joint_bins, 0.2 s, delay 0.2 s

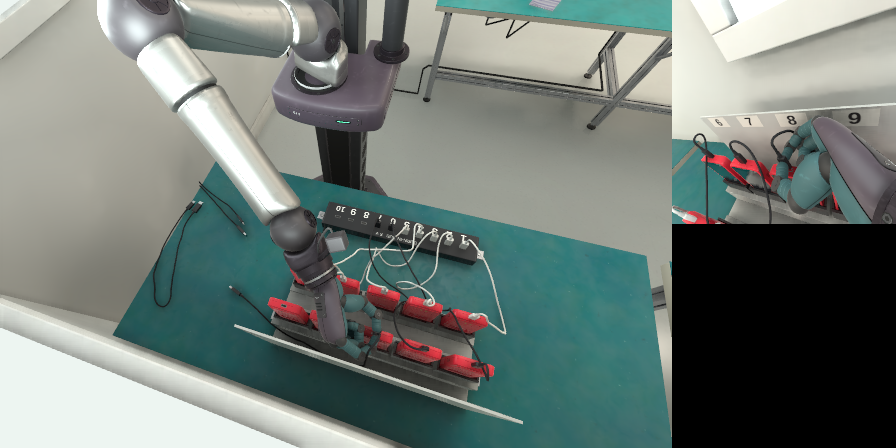R joints 25 62 52 101 -26 -14 36, 603 278 196, 0 83 -56, 100 0 -1, 0, tips 19 36 106, 19 53 108, 7 45 63, -10 43 56, -22 42 51. Torso joints 744. Base. Camera 678 256 754, -42 -18 -89, -28 96 -6

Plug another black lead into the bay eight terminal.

119 124 118 136 146 103 124 0 128 128 128 128 128 128 128 128 128 128 128 128 128 128 128 128 128 128 128
